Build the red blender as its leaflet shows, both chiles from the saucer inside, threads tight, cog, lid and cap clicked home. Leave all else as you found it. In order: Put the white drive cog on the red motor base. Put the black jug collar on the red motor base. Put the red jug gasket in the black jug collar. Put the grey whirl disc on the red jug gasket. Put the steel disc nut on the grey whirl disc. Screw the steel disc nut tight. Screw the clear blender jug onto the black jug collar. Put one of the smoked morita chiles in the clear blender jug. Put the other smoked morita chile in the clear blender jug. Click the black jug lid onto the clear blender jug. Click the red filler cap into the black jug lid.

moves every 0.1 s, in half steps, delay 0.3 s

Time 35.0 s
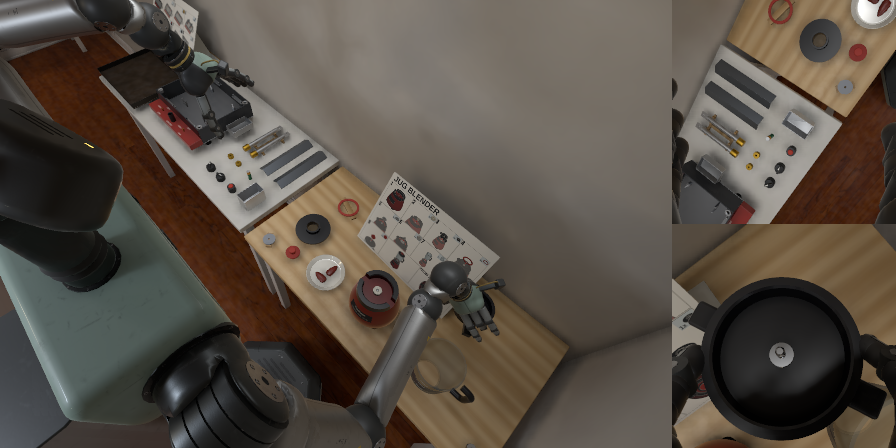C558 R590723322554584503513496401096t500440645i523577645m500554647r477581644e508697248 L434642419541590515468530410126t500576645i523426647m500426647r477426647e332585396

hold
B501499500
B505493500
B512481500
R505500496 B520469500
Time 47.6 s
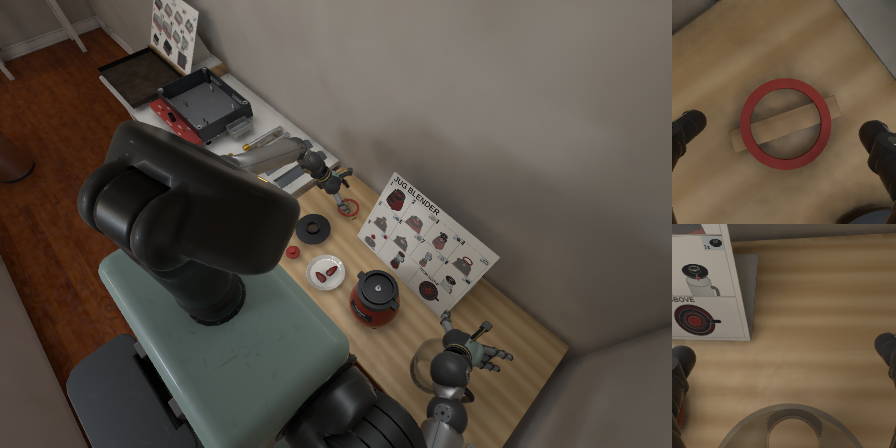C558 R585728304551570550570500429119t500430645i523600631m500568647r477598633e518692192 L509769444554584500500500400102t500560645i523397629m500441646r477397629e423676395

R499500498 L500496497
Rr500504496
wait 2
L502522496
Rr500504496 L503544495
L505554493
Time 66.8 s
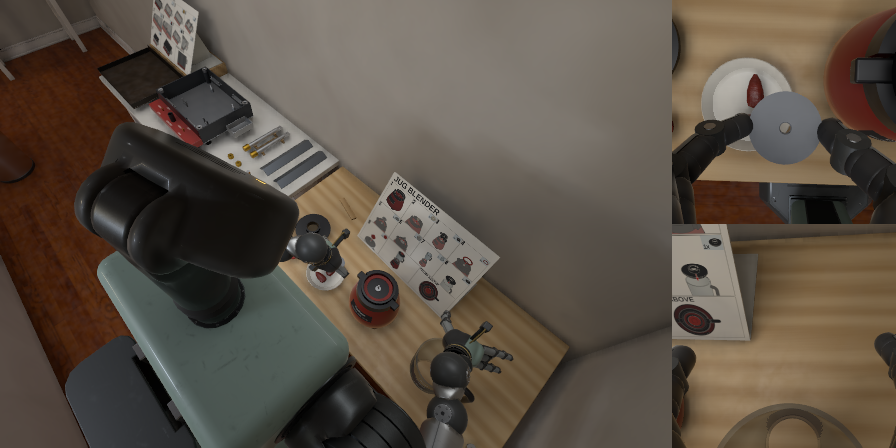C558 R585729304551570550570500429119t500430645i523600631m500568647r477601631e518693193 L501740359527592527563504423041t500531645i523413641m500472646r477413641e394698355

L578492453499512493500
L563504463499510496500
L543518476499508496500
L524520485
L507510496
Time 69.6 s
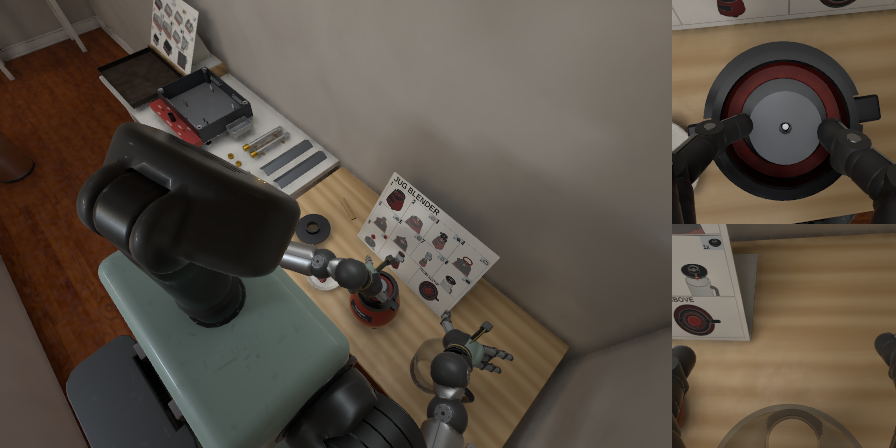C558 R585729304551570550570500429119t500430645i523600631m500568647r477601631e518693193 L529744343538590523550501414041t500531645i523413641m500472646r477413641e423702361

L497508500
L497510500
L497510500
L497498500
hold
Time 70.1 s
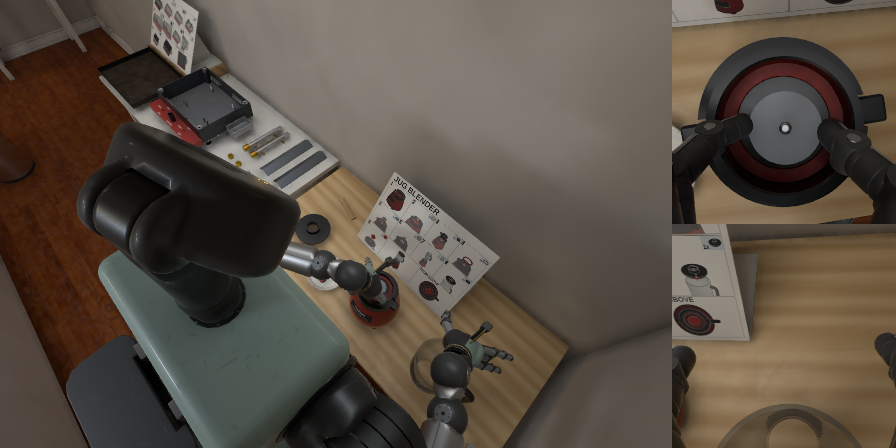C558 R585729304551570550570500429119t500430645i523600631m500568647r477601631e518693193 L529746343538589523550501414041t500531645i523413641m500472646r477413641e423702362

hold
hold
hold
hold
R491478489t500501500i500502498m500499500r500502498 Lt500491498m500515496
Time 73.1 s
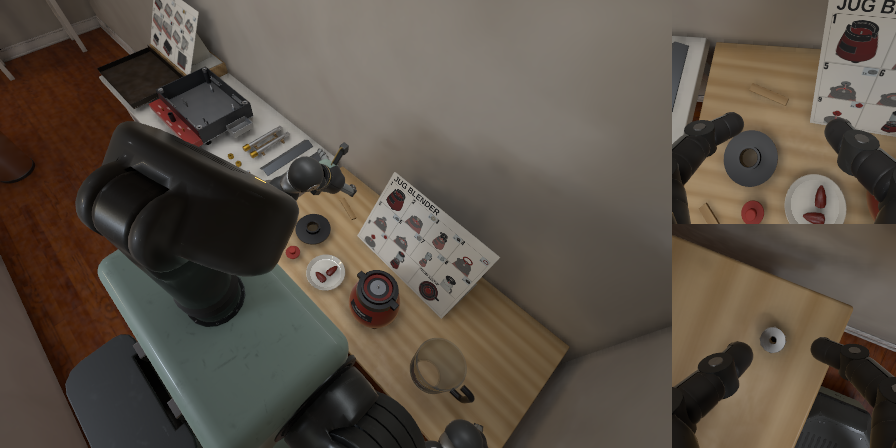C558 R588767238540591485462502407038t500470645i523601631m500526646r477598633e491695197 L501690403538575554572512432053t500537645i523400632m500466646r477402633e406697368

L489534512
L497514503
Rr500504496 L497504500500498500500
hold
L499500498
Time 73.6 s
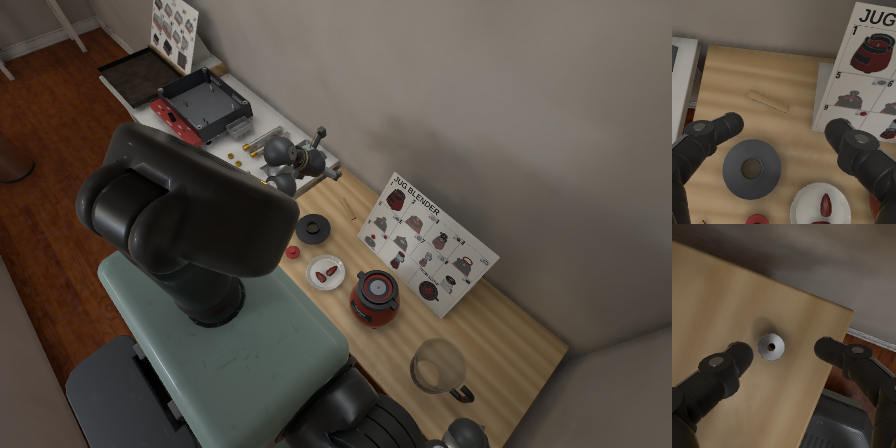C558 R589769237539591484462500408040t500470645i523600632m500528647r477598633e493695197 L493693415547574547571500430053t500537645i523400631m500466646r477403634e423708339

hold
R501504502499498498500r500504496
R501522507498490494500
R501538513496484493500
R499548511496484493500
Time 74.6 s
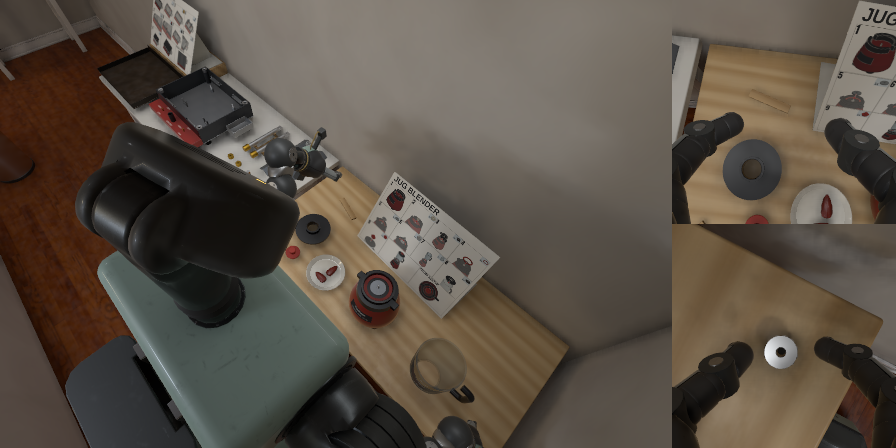C558 R590779240546588486473500404040t500470645i523600632m500528647r477597634e499694194 L493694415547574548572500430053t500537645i523400631m500466646r477402633e422708339

R497498500r500504497
Rr500502498
Rr500503497
hold
R497498500
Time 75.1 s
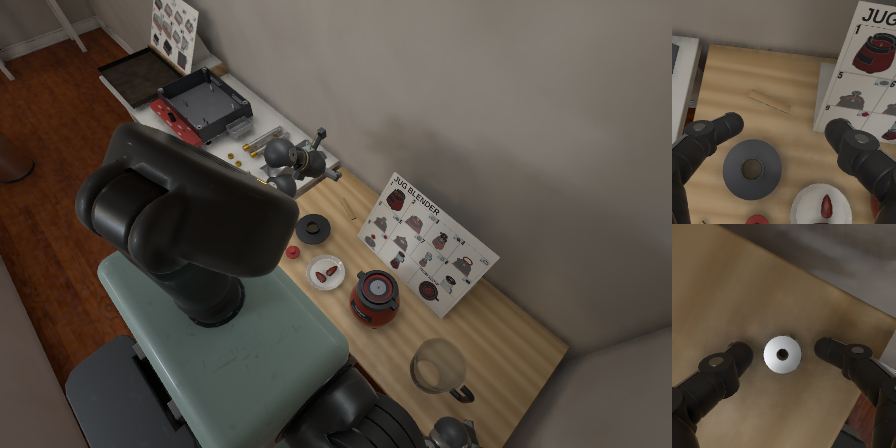C558 R590782240547587487474500404040t500470645i523600632m500528647r477599632e500695195 L493694415547574548572500430053t500537645i523400631m500466646r477402633e422708339

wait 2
Ri500503497m500499500
Rt500504500m500495500
Rt500507500m500492500
Rt500510500i500503497m500490500
Rt500511500m500495500
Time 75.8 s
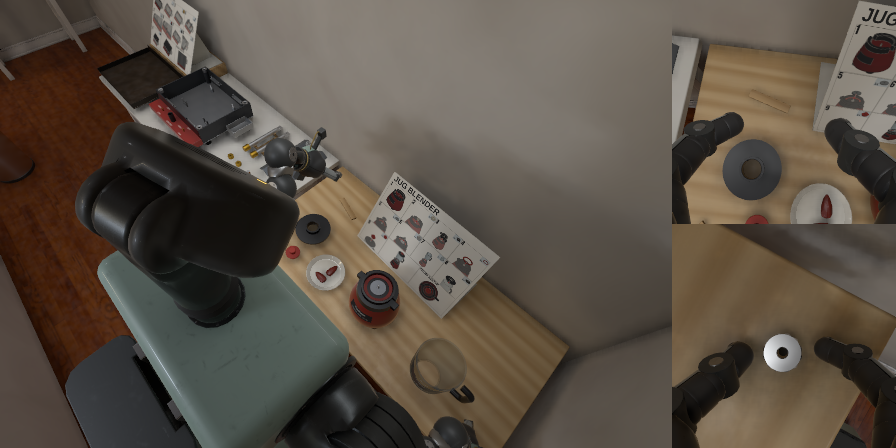C558 R590782240547587487474500404039t500470645i523600632m500527647r477603629e499695195 L493694415547574548572500430053t500537645i523400631m500466646r477402633e422708339

Rt500505500m500494500
hold
Rt500506497i500503497m500487495r500498502
Rt500515494i500500499m500475488r500494505
R498482501t500521491i500497503m500468483r500494505e505494490
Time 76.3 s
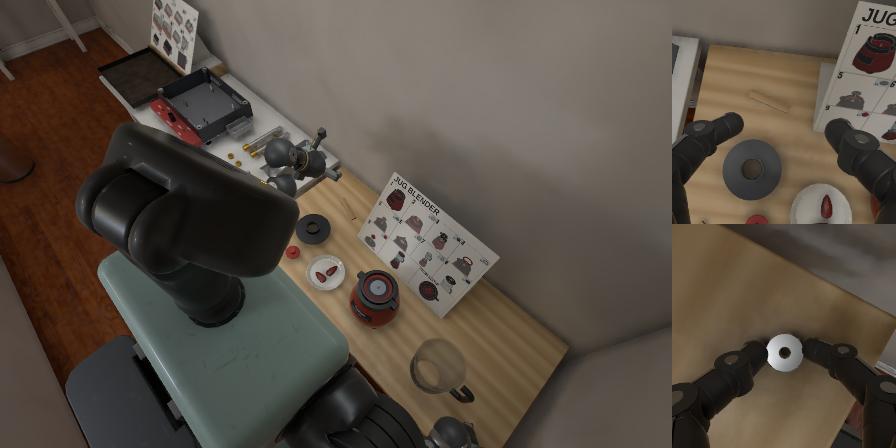C558 R590782240547587487474500404021t500480645i523599633m500519647r477603629e499695195 L493694415547574548572500430053t500537645i523400631m500466646r477402633e422708339

R498458501499500498500t500520491i500495504m500471485r500494505
R498448504t500520491i500495503m500471485r500494505
R497450508500500500500i500495503r500493505
R498466507501500502500i500496503r500493505
R498486504i500493504r500493504
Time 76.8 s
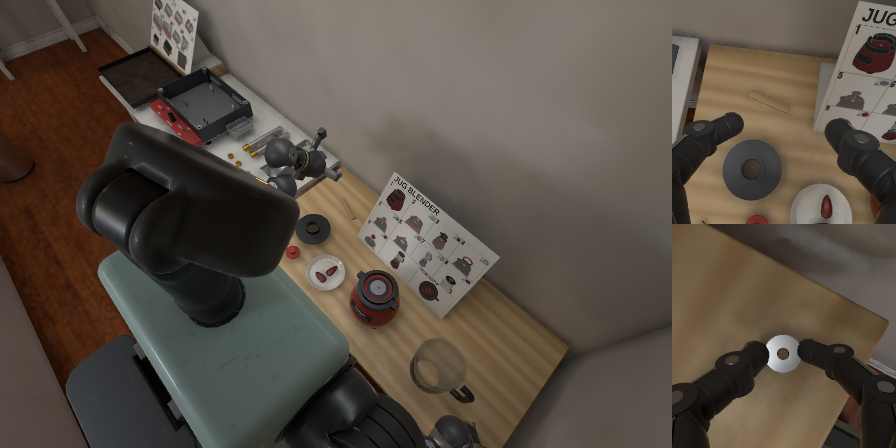C558 R590777241547587486474499404017t500481644i523594636m500516646r477596635e500694193 L493694415547574548572500430053t500537645i523400631m500466646r477402633e422708339

Ri500494503r500494504
Ri500497501r500495503
Ri500496502r500495503
R499498498i500495503r500498501 B498503500
B493510500
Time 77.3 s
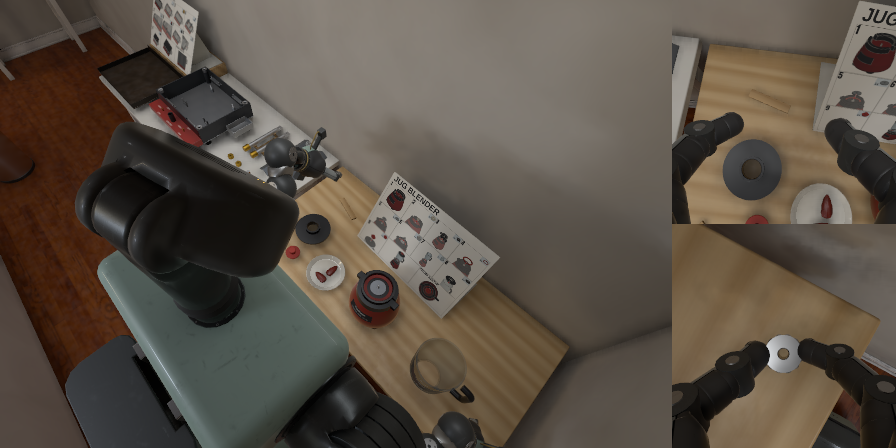C558 R590771242547587487474500404017t500482644i523585642m500516646r477587641e499693192 L493694415547574548572500430053t500537645i523400631m500466646r477402633e422708339

Rr500499500 B487520500
B482529500
Rr500498501 B476538500
Rr500497501 B471545500
B468549501
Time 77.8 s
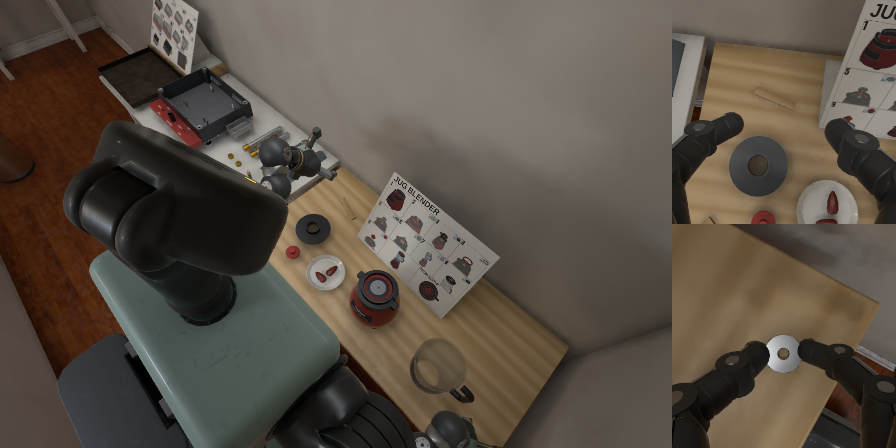C558 R584772243546588487474500404017t500482644i523580645m500516646r477582643e494693193 L488694416546575548572500430053t500537645i523400631m500466646r477402633e417708340

B466553501
Ri500500499r500498501 B465555500
B465556500
Ri500499500 B465555500
B466553500
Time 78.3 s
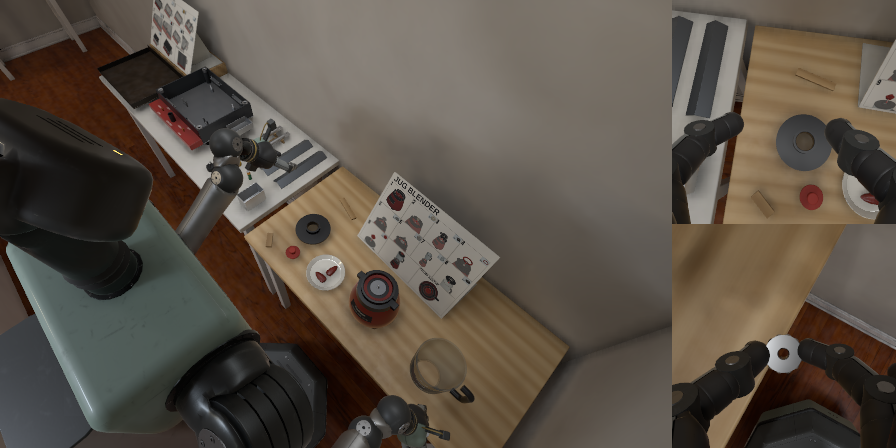C558 R553771251547587487474500403017t500482644i523579645m500516646r477579644e466693200 L456694424547574548572500430053t500537645i523400631m500466646r477402633e389708347

B469548500
B473542501
B478535501
B483526500
B489517500
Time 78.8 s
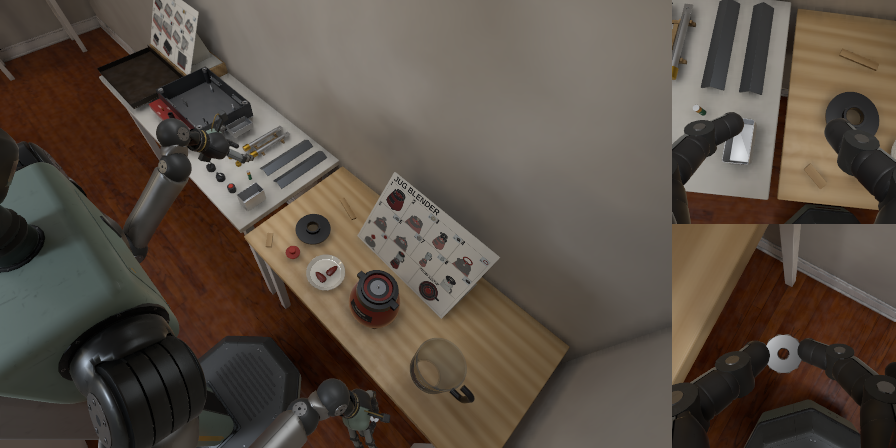C558 R521771260547587487474500404017t500482644i523578645m500516646r477578645e434693209 L423694433547574548572499430053t500537645i523400631m500466646r477402633e356708356

hold
hold
hold
hold
hold
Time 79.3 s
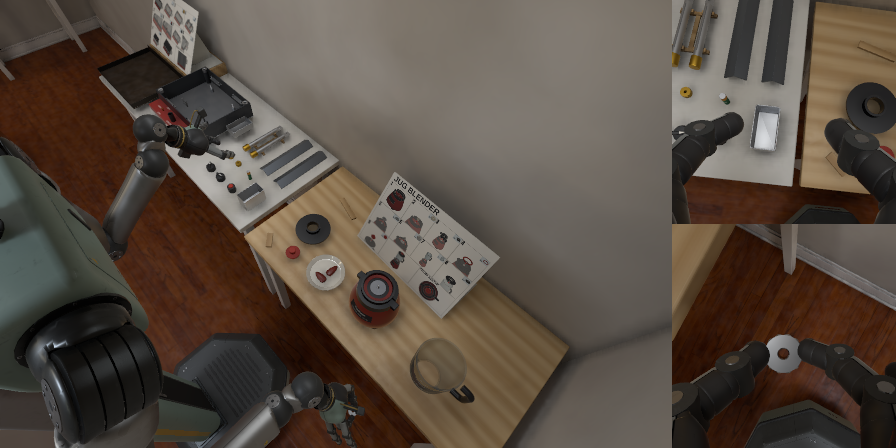C558 R509771263547587487474500403017t500482644i523578645m500516646r477578645e419693213 L411694436547574548572499430053t500537645i523400631m500466646r477402633e342708360

hold
hold
hold
hold
R499482520
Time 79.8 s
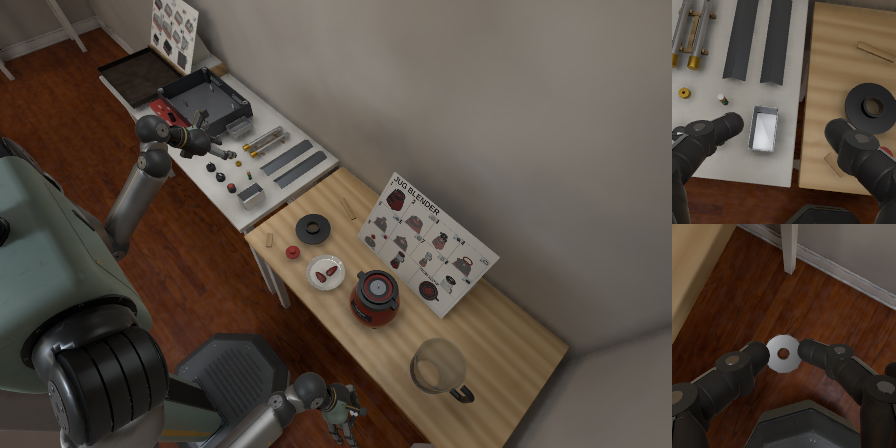C558 R510771263547587487474500403017t500482644i523578645m500516646r477578645e419693212 L413694435547574548572500430053t500537645i523400631m500466646r477402633e342708360

R500462543500496500500
R501448562496486501500
R505442575493474504500
R507444578491468505500
R509448577491466505500
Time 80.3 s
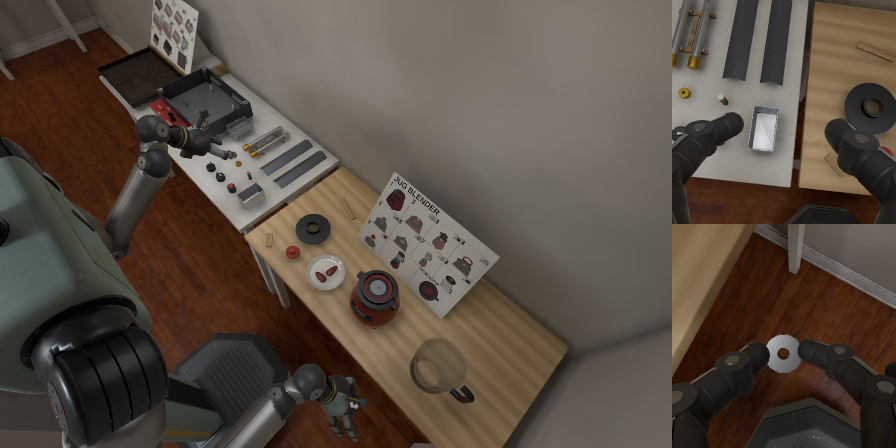C558 R510766269547587488476499403017t500482644i523578645m500516646r477578645e422693212 L413694435547574548572500430053t500537645i523400631m500466646r477402633e342708360

R510448576493464504500
R512450575494464502500
R513454576495464504500
R516454579497464503500
R520456581500464503500
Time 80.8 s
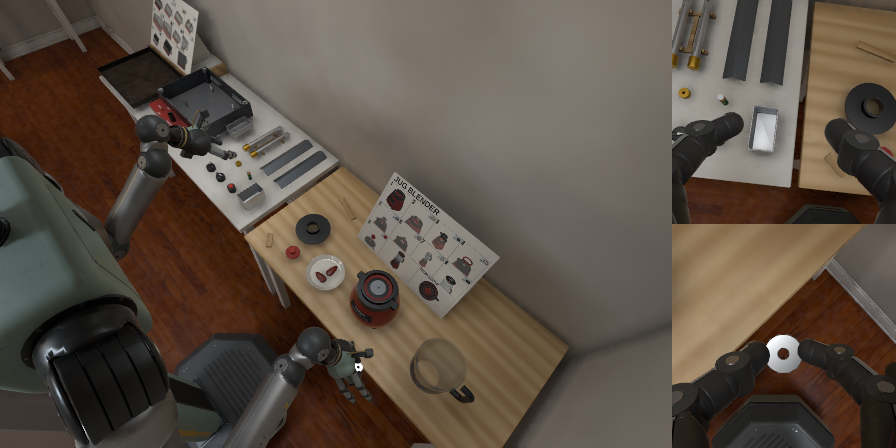C558 R513752290546589496507491401017t500482644i523578645m500516646r477578645e438694216 L413694435547574548572500430053t500537645i523400631m500466646r477402633e342708360

R523458584503464503500
R525460587504466502500
R528462587507468499500
R531468590510470499500
R532472591511472501500
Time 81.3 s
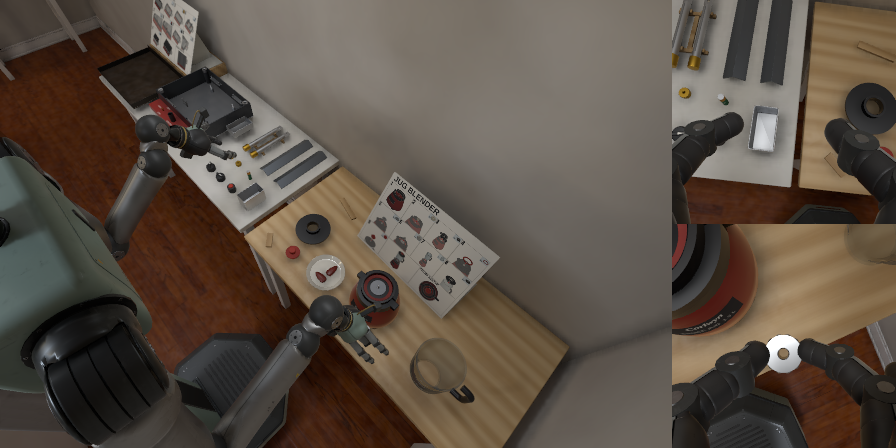C558 R519740313543590510541491409017t500482644i523578645m500516646r477578645e436704237 L413694435547574548572500430053t500537645i523400631m500466646r477402633e342708360

R533482580510478499500
R531492572510482499500
R523508551507488499500
R516516534504492499500
R506512513
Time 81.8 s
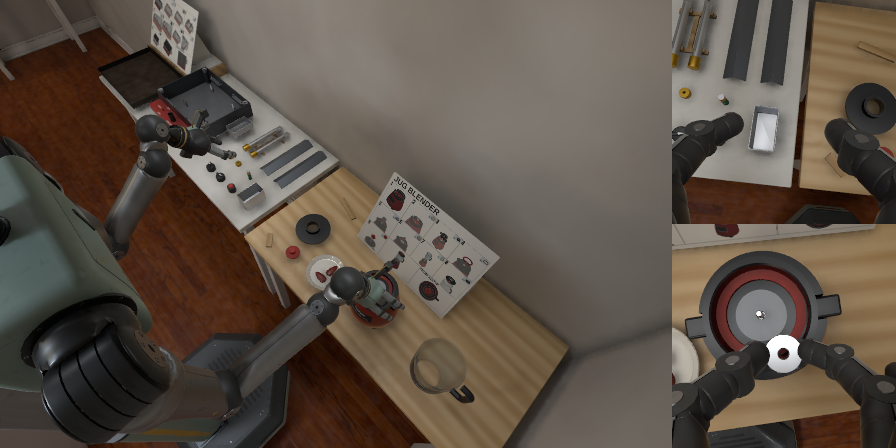C558 R527734337538588528562498422017t500482644i523578645m500516646r477578645e435708267 L412694436547574548572500430053t500537645i523400631m500466646r477402633e342708360

Re507498499
R499500498502500499500
hold
hold
hold
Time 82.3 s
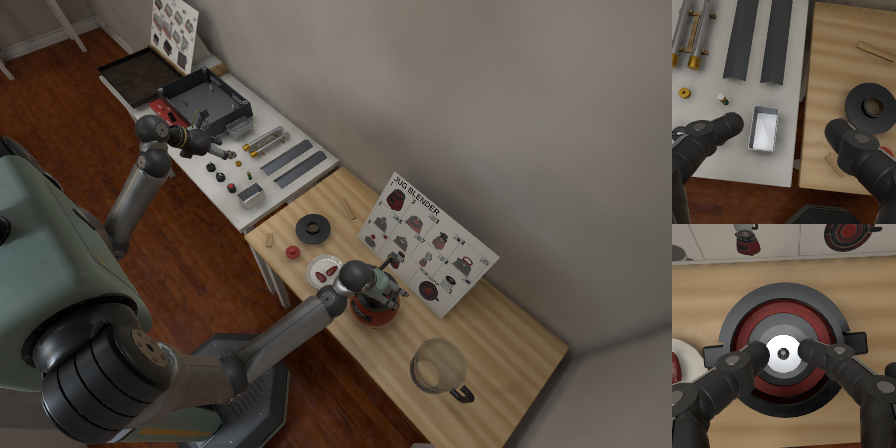C558 R530736344536587532566500425017t500482644i523578645m500516646r477578645e437707274 L412694435547574548572500430053t500537645i523400631m500466646r477402633e342708359

R499502498
R497506497
R497508497
R496508498
R496508498
R496508498
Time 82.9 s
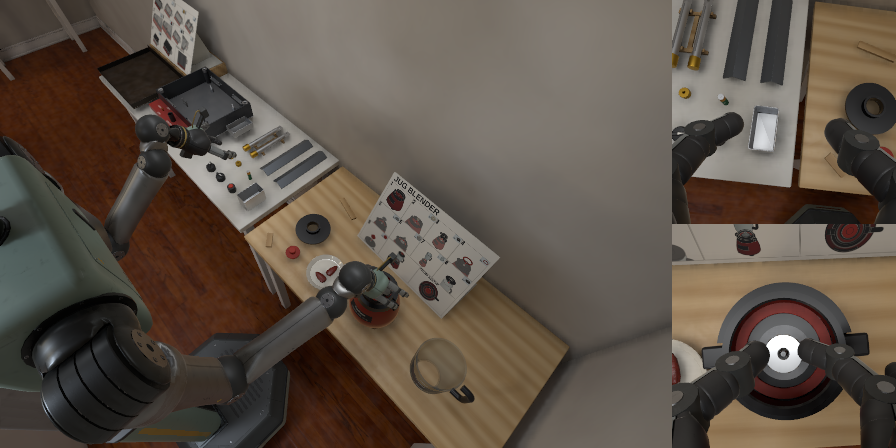C558 R530737344537587532566500425017t500482644i523578645m500516646r477578645e437707274 L412694435547574548572500430053t500537645i523400631m500466646r477402633e342708359

R497508500
R499508498
R499508498
R499510498
R499510498
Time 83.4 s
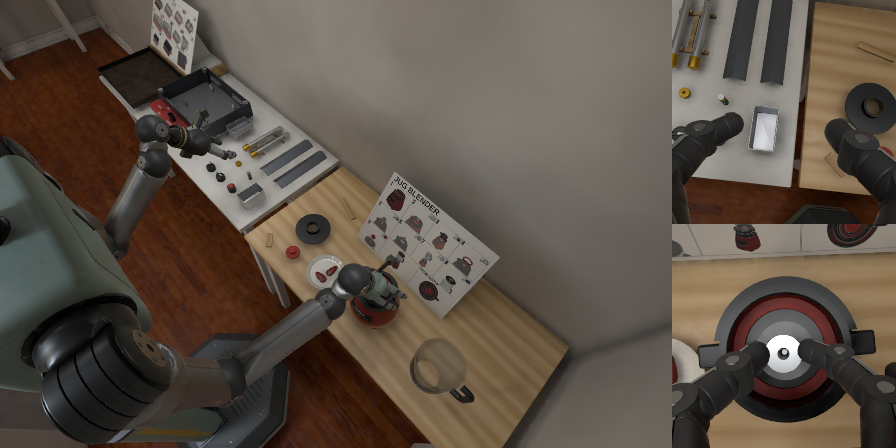C558 R530740344537587532566500425017t500482644i523578645m500516646r477578645e436707273 L412694435547574548572500430053t500537645i523400631m500466646r477402633e342708359

R499508498
R499508498
R499508498
hold
R499498498
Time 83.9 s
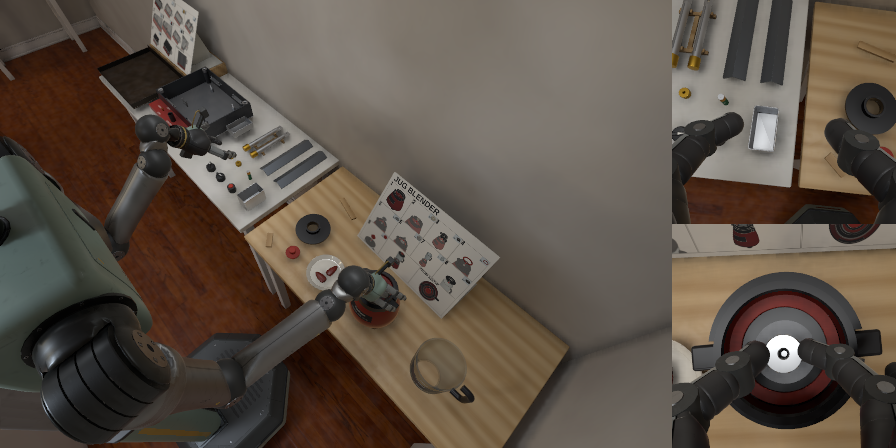C558 R530743344537587532566500425017t500482644i523578645m500516646r477578645e436707272 L412694435547574548572500430053t500537645i523400631m500466646r477402633e342708359

hold
hold
hold
hold
hold
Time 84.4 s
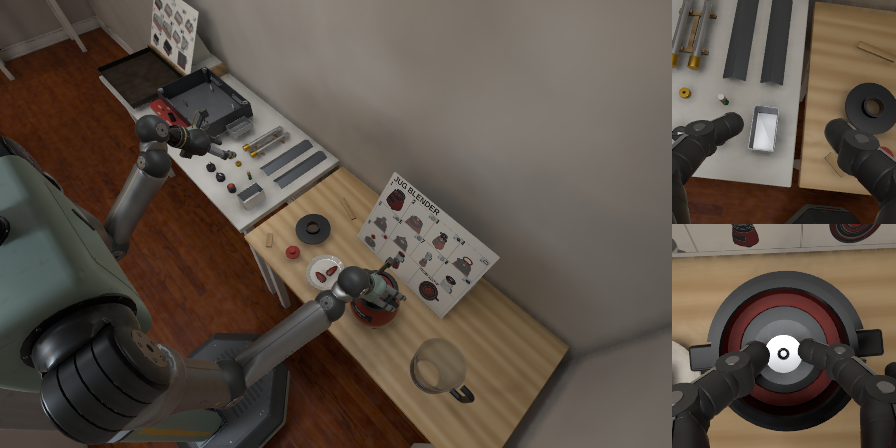C558 R530743344537587532566500425017t500482644i523578645m500516646r477578645e436707272 L412694435547574548572500430053t500537645i523400631m500466646r477402633e342708359

Rt500519492m500472486
Rt500509497m500486495
Rt500499500m500499500
Rm500501500
hold
R499500498t500499500
Rm500501500
Rt500495500i500503499m500505500r500503499
Rt500493500i500513493m500507500r500513493
Rt500495500i500514492m500505500r500518489
Rt500498500i500513491m500502500r500517489
R499498498495500507500i500513491r500512491
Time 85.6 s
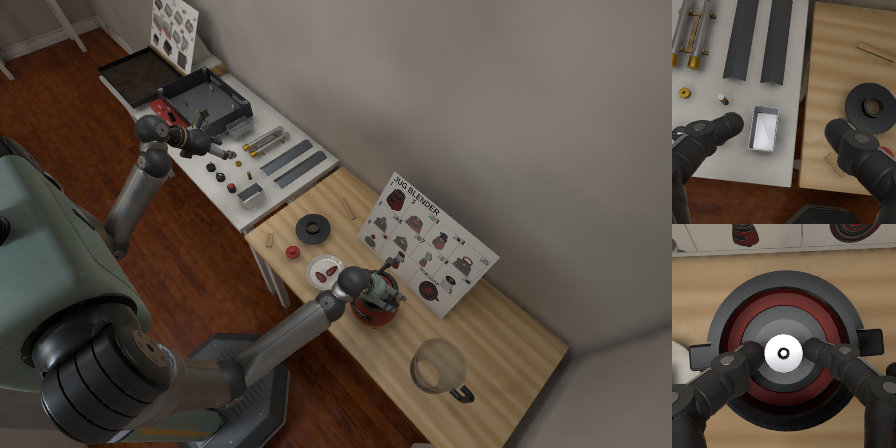C558 R530744344537587532566500425026t500477645i523580644m500521647r477580645e436707272 L412694435547574548572500430053t500537645i523400631m500466646r477402633e342708359

R502498499488500513500r500507494
R504496502483500517500i500506495r500505496
R503496500482500521500i500502498
R501496502482500521500i500502498
R501496502482500521500i500504496
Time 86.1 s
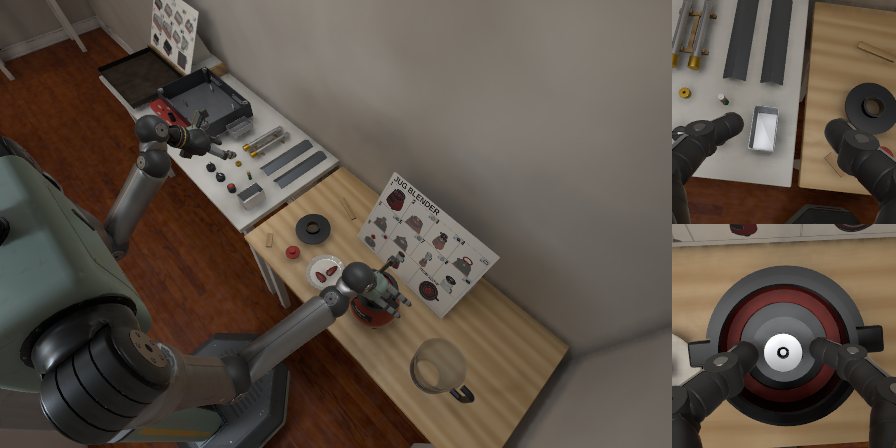C558 R530744344532590529566500425033t500474645i523600631m500524647r477599632e439707275 L412694435547574548572500430053t500537645i523400631m500466646r477402633e342708359

R502498499483500520500
R502498499483500520500
R503498500480500520500
R503496500480500520500
R500498500486500515500
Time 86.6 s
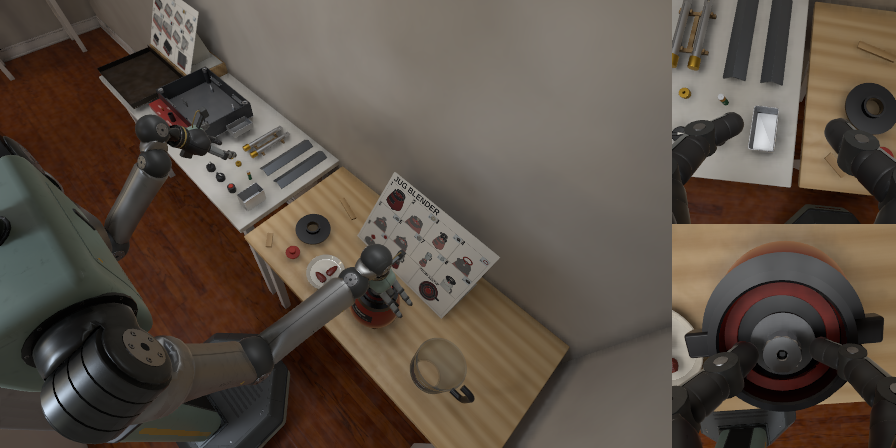C558 R530744344512599511566501425033t500474645i523600632m500524647r477603629e451702283 L412694435547574548572500430053t500537645i523400631m500466646r477402633e342708359

hold
hold
hold
hold
R500498500500498500500
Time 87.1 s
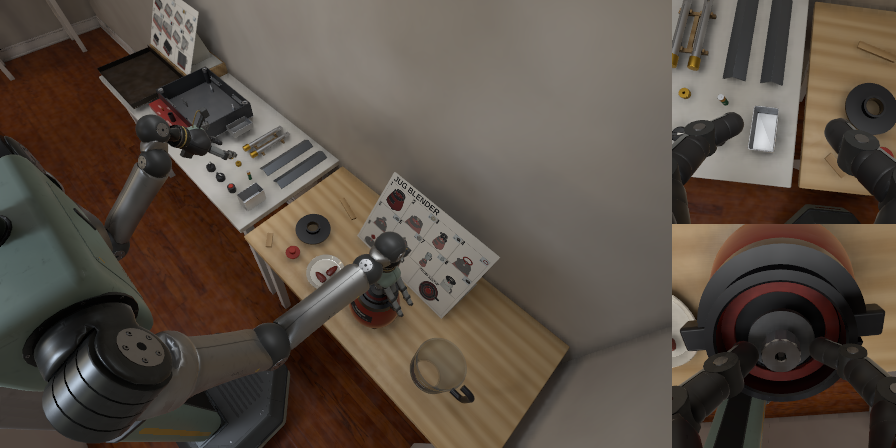C558 R530744345500600499567500425033t500474645i523600632m500524647r477603629e460697289 L413694436547574548572500430053t500537645i523400631m500466646r477402633e342708359

R500496500500496500500
R499496498500492500500
R499496498501482502500
R499498498501446502500
R500498500500410500500
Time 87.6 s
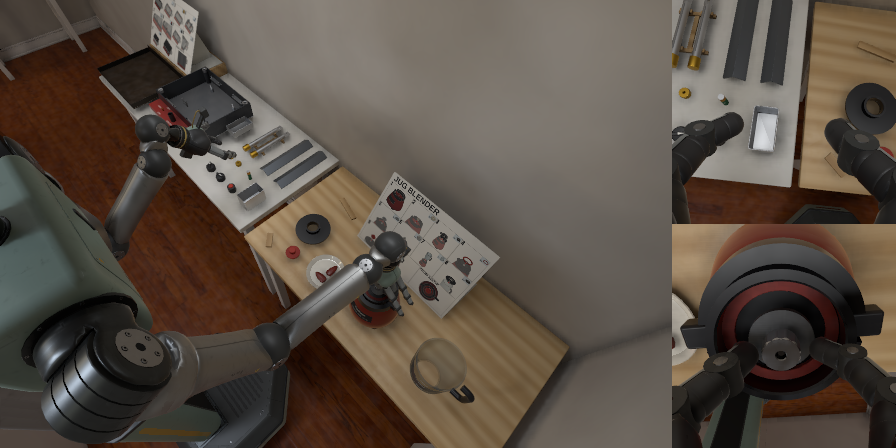C558 R531743345500600500568500427033t500474645i523600632m500524647r477603629e460697289 L413694436547574548572500430053t500537645i523400631m500466646r477402633e342708359

R499498498500392500500
R499498498500388500500
R499500498501388502500
R497498500501388502500
R497498500500388500500
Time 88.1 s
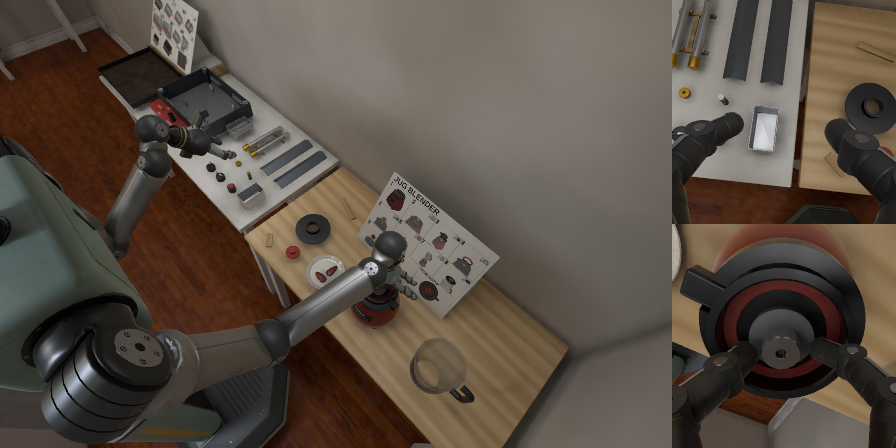C558 R531743345499600500599500487033t500474645i523600632m500524647r477603629e460696291 L412694435547574548572500430053t500537645i523400631m500466646r477402633e342708359

R499498498500390500500e517484520
R499498498501390502500
R499496498501388502500
R497498500500390500500
R497498500500390500500
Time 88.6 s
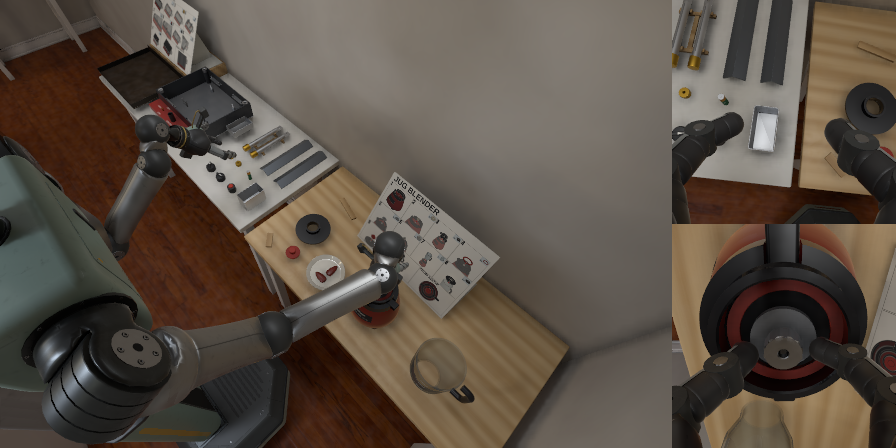C558 R531743345500600500560500580033t500474645i523600632m500524647r477603629e461694295 L412694435547574548572500430053t500537645i523400631m500466646r477402633e342708359

R497498497498392501500e514488507
R497498497498388501500e507494502
R497498497500390500500e503500497
R497498497501390502500e503500497
R497498497500388500500e503498497
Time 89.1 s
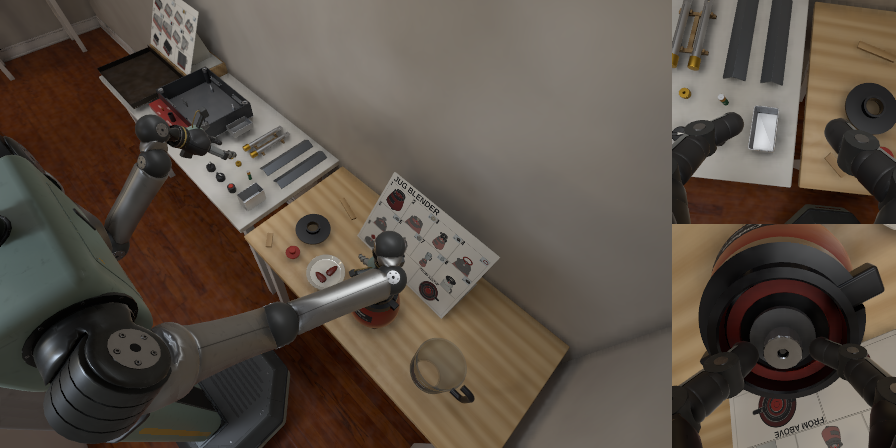C558 R530743345500600500461500592033t500474645i523600632m500524647r477603629e464690299 L413694435547574548572500430053t500537645i523400631m500466646r477402633e342708359

R497498497500388500500e504498499
R499498496500390500500e504498499
R497498497500388500500e503500497
R499498498500388500500e504498499
R499498498500388500500e504498499
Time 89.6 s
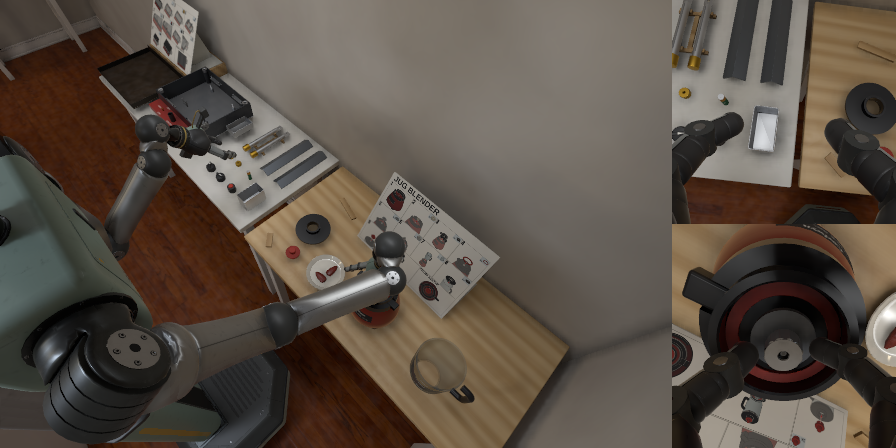C558 R530743345499600500401499513033t500474645i523600632m500524647r477603629e464691299 L412694435547574548572500430053t500537645i523400631m500466646r477402633e342708359

R499498496500388500500e507496499
R499498496500388500500e508494501
R500496497500388500500e511490504
R500496497500396500500
R499498498501434502500e511492504
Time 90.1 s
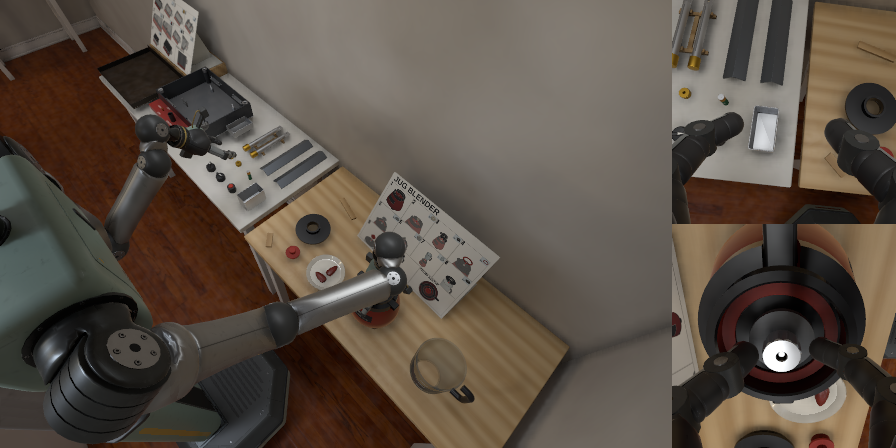C558 R530743345499600500440499420033t500474645i523600632m500524647r477603629e464690299 L412694435547574548572500430053t500537645i523400631m500466646r477402633e342708359

R497498500501478502500
hold
hold
hold
hold
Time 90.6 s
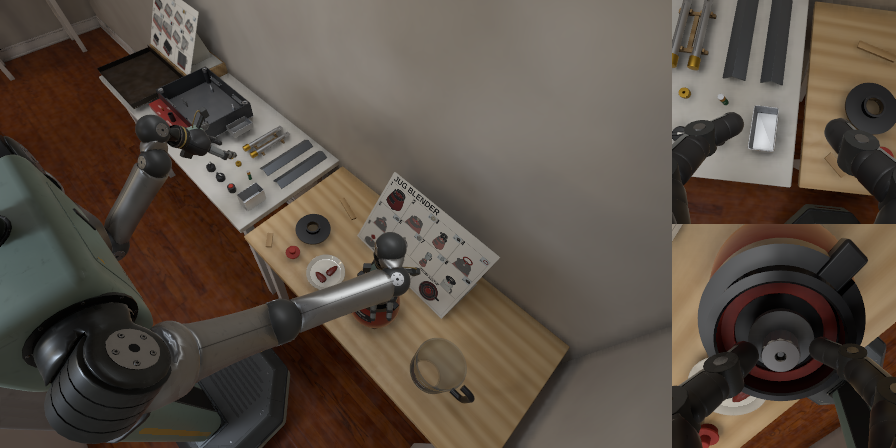C558 R530743345499600500496500400033t500474645i523600632m500524647r477603629e466689300 L413694435547574548572500430053t500537645i523400631m500466646r477402633e342708359

hold
R499498496
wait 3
R497498500t500503500i500503497m500496500
R497498500500504500500t500506500m500495500
R497498500500510500500t500509500m500495500
R497498500499520498500t500504500m500495500
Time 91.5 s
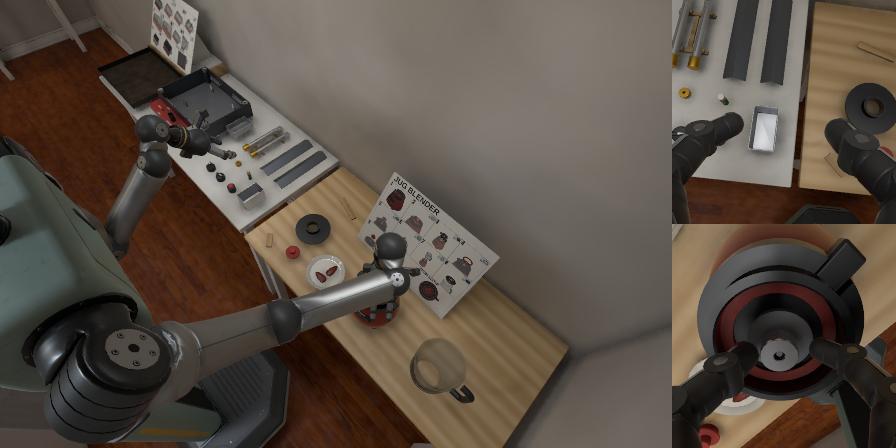C558 R530743344499600500495500400033t500474645i523600632m500524647r477603629e466689300 L412694435547574548572500430053t500537645i523400631m500466646r477402633e342708359

R497498500499554498500t500498500m500495500
R497496500500588500500t500501500m500498500
R497498500502604499500t500511497i500502498m500484494r500498501
R497498500502606499500t500521491i500499501m500471485r500495504
R497500500500608500500t500526488i500496503m500464479r500494505
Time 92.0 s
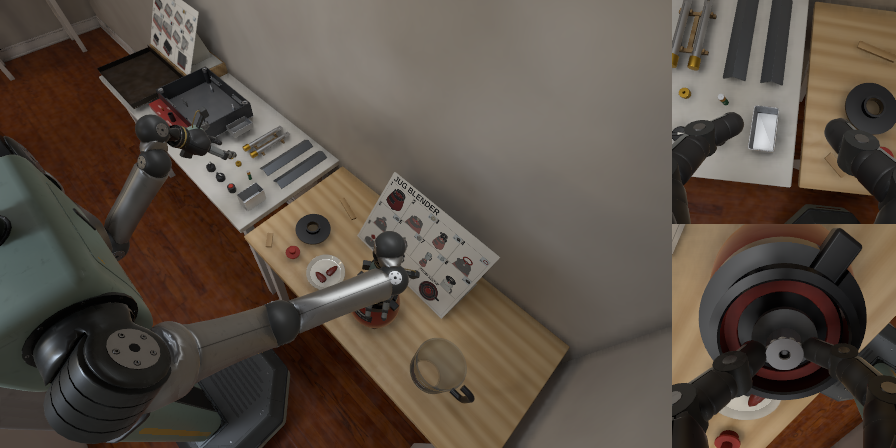C558 R530743345499600499483499402022t500480645i523599632m500519647r477603629e465690299 L412694435547574548572500430053t500537645i523400631m500466646r477402633e342708359

R497500500499608498500t500523489i500495504m500467481r500494505
R497498500499606498500i500494504m500467482r500494505
R496498501502608499500i500494504m500468483r500493505
R496500501502606499500i500495503r500493504
R497500500500608500500t500522490i500494504r500493504
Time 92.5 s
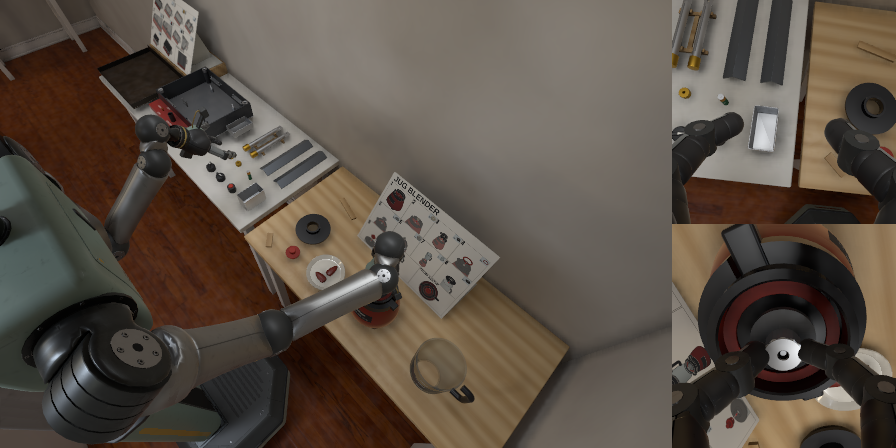C558 R530743345499600500405499469016t500482644i523595636m500516646r477597634e461694295 L413694435547574548572500430053t500537645i523400631m500466646r477402633e342708359

R498500501500608500500i500494504r500493504
R497500503499608498500i500495503r500493504
R497498503499608498500i500498501r500493504
R498500501500608500500
R498500501500606500500i500499500r500497501
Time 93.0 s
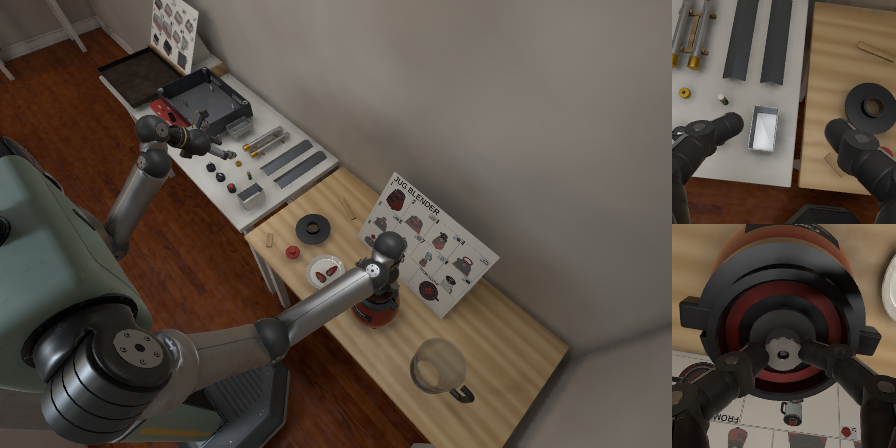C558 R530743345499600500423499564016t500481644i523586642m500516646r477586641e459696291 L413694435547574548572500430053t500537645i523400631m500466646r477402633e342708359

R500498503500604500500
R500498503500608497500i500498501m500469484r500499500
R500500500500608497500i500497501r500499500
R500500500500606500500
R500498500500604500500
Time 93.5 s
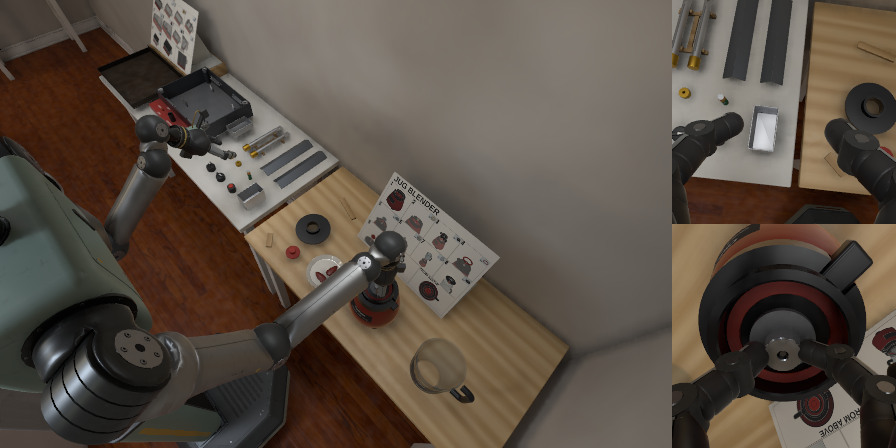C558 R530743345499600500513500599016t500481644i523583643m500516646r477579645e460697289 L412694435547574548572500430053t500537645i523400631m500466646r477402633e342708359

R500500500500604500500i500498501
R500500500500608500500
R500498500499608498500
R499500498499608498500
R499500498500606500500e523482514
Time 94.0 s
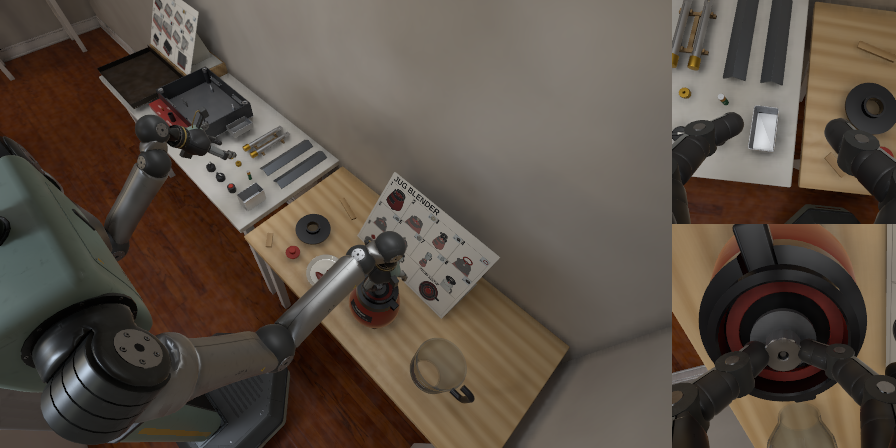C558 R530743345499600500586500551016t500481644i523580644m500516646r477578645e463696288 L412694435547574548572500430053t500537645i523400631m500466646r477402633e342708359

R499500498500608500500
R499500498500608500500
R497498497500608500500
R497500497498606501500e512488511
R497500497498606501500e504494507
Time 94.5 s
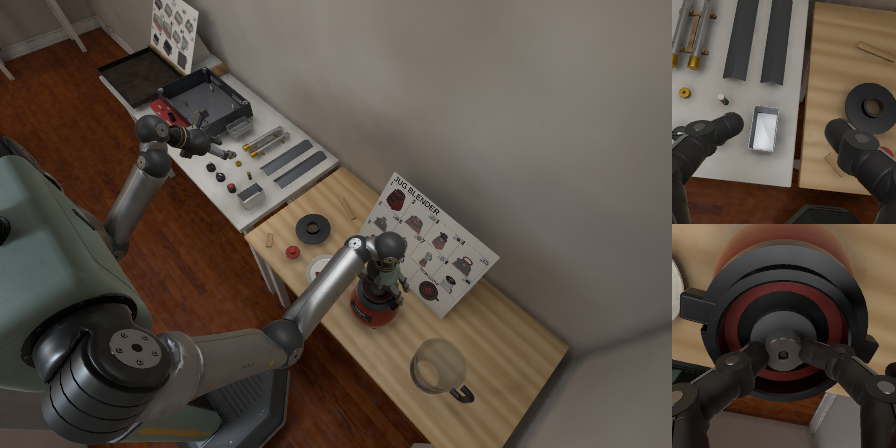C558 R530743345500600500584500445016t500482644i523578645m500516646r477578645e468693290 L412694435547574548572500430053t500537645i523400631m500466646r477402633e342708359

R497498497500608500500e500498506
R497500497500608500500e498498504
R497500497500608500500e498500504
R496500498500600500500e500498506
R496500498500562500500
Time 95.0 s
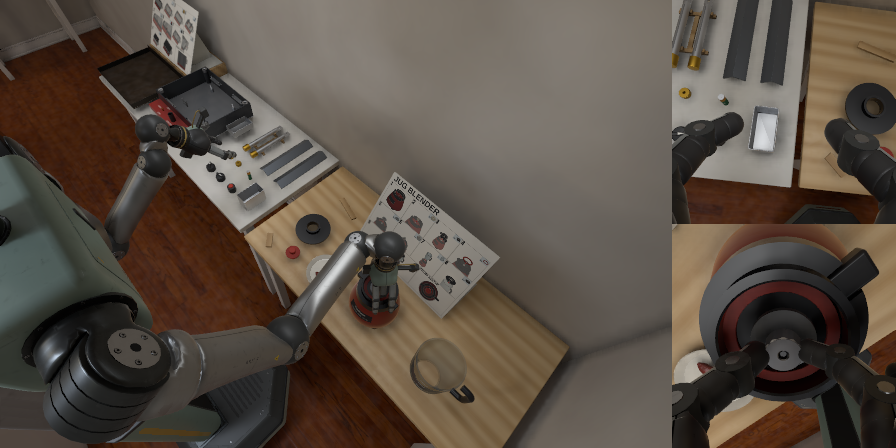C558 R530743345500600500498500400016t500482644i523578645m500516646r477578645e470690291 L412694436547574548572500430053t500537645i523400631m500466646r477402633e342708359

R497498497500522500500
hold
hold
R497498497500498500500t500517493m500476489
R499496498500496500500t500506498m500491497
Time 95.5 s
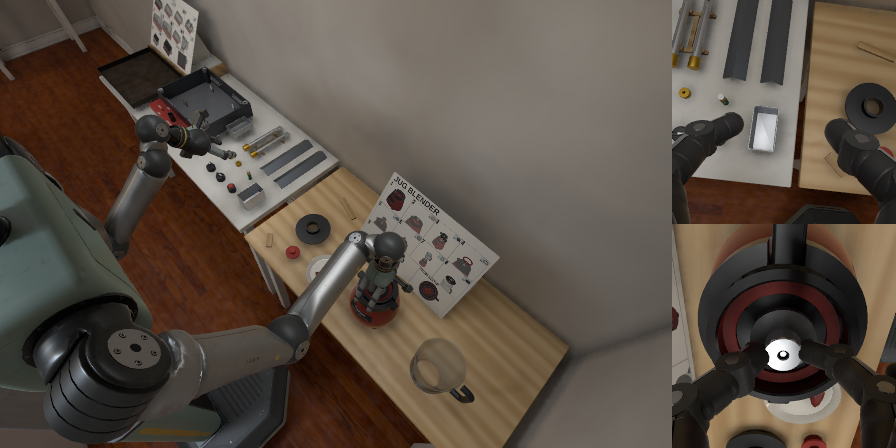C558 R530743345499600500435500424016t500482644i523578645m500516646r477578645e471690291 L412694435547574548572500430053t500537645i523400631m500466646r477402633e342708359

R499496498500492500500t500499500m500500501
R499498498500482500500m500501500
R499498498500444500500t500499500
R499498498500406500500m500500499
R500496497502390499500t500497500i500502499m500502500r500502499
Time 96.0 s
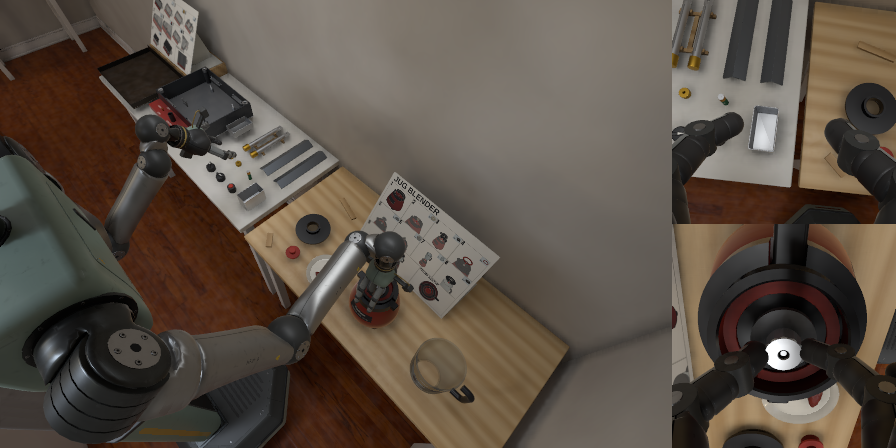C558 R530743345499600500437499422019t500480644i523578645m500517647r477578645e471690291 L412694435547574548572500430053t500537645i523400631m500466646r477402633e342708359

R499498498503386500500t500495500i500509495m500505500r500509495
R500498500501384502500t500494500i500515491m500506500r500514493
R500498500500386500500t500497500i500516490m500504500r500518489
R500498500502386499500i500515490r500514491
R500498500501388502500i500510493r500510492
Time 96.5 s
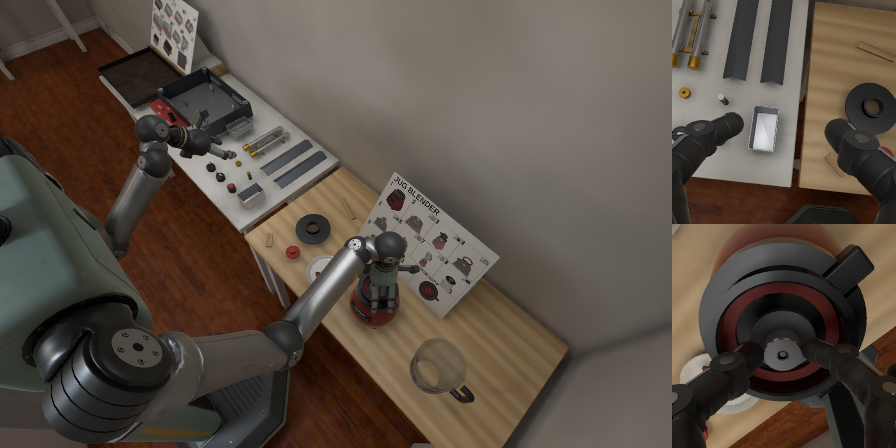C558 R530743345499600500513500401026t500477645i523581644m500520646r477580643e467694289 L412694435547574548572500430053t500537645i523400631m500466646r477402633e342708359

R500498500501386502500i500506495r500506495
R500498500502388499500
R497498500502386499500
R497498500500386500500i500503497r500501499
R497498500501388502500
